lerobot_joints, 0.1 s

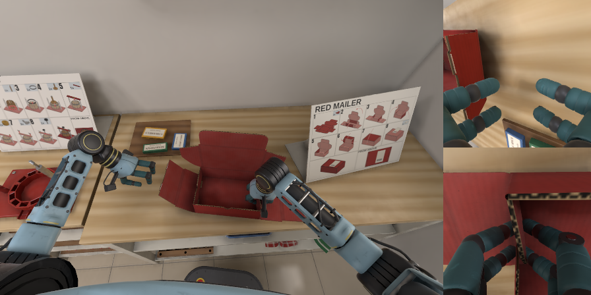R joints 17 21 -48 100 22 -90 -42, 402 -96 23, 11 0 -99, 0 100 0, 0, tips 19 -1 128, 19 12 130, -19 7 128, -19 -7 128. L joints -1 33 4 96 66 -95 -87, 400 286 82, 0 -53 -85, 0 85 -53, 35, tips 19 26 111, 19 -25 111, -19 -26 111, -19 26 112. Torso joints 798. Base. Head 6 54. Camera 123 8 689, 59 6 -81, 10 -99 0
{"right_j1.pos": 17.0, "right_j2.pos": 21.4, "right_j3.pos": -48.2, "right_j4.pos": 99.6, "right_j5.pos": 22.1, "right_j6.pos": -90.4, "right_j7.pos": -41.8, "right_grip.pos": 0, "right_thumb_x.pos": 18.5, "right_thumb_y.pos": -1.2, "right_thumb_z.pos": 127.7, "right_index_x.pos": 18.6, "right_index_y.pos": 11.9, "right_index_z.pos": 129.7, "right_middle_x.pos": -18.6, "right_middle_y.pos": 6.9, "right_middle_z.pos": 128.1, "right_ring_x.pos": -18.6, "right_ring_y.pos": -7.4, "right_ring_z.pos": 128.2, "left_j1.pos": -0.6, "left_j2.pos": 33.3, "left_j3.pos": 3.7, "left_j4.pos": 96.0, "left_j5.pos": 65.6, "left_j6.pos": -95.4, "left_j7.pos": -86.5, "left_grip.pos": 32, "left_thumb_x.pos": 18.6, "left_thumb_y.pos": 26.3, "left_thumb_z.pos": 111.4, "left_index_x.pos": 18.6, "left_index_y.pos": -25.3, "left_index_z.pos": 111.3, "left_middle_x.pos": -18.6, "left_middle_y.pos": -25.5, "left_middle_z.pos": 111.1, "left_ring_x.pos": -18.6, "left_ring_y.pos": 26.4, "left_ring_z.pos": 111.8, "t1.pos": 798.1, "forward.pos": 0.0, "left.pos": 0.0, "turn_left.pos": 0.0, "pan.pos": 5.8, "tilt.pos": 53.9}

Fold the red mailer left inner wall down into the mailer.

{"right_j1.pos": 16.9, "right_j2.pos": 21.2, "right_j3.pos": -48.5, "right_j4.pos": 98.9, "right_j5.pos": 21.4, "right_j6.pos": -89.6, "right_j7.pos": -41.6, "right_grip.pos": 0, "right_thumb_x.pos": 18.6, "right_thumb_y.pos": 12.4, "right_thumb_z.pos": 120.6, "right_index_x.pos": 18.6, "right_index_y.pos": -7.6, "right_index_z.pos": 121.0, "right_middle_x.pos": -18.6, "right_middle_y.pos": -3.4, "right_middle_z.pos": 123.3, "right_ring_x.pos": -18.6, "right_ring_y.pos": 3.1, "right_ring_z.pos": 123.5, "left_j1.pos": -0.4, "left_j2.pos": 33.3, "left_j3.pos": 3.6, "left_j4.pos": 95.8, "left_j5.pos": 65.6, "left_j6.pos": -95.5, "left_j7.pos": -86.5, "left_grip.pos": 34, "left_thumb_x.pos": 18.5, "left_thumb_y.pos": 27.3, "left_thumb_z.pos": 111.5, "left_index_x.pos": 18.6, "left_index_y.pos": -27.3, "left_index_z.pos": 112.6, "left_middle_x.pos": -18.6, "left_middle_y.pos": -27.5, "left_middle_z.pos": 112.1, "left_ring_x.pos": -18.6, "left_ring_y.pos": 27.8, "left_ring_z.pos": 111.3, "t1.pos": 797.6, "forward.pos": 0.0, "left.pos": -0.1, "turn_left.pos": 0.0, "pan.pos": 5.8, "tilt.pos": 53.9}
